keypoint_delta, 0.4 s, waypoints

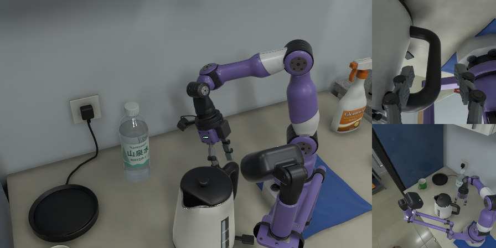R 102 689 720, 33 92 -22, 54 0 84, 51. Camera 846, 1 62 79, 100 -1 0

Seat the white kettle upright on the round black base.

R514563492545471473544470473
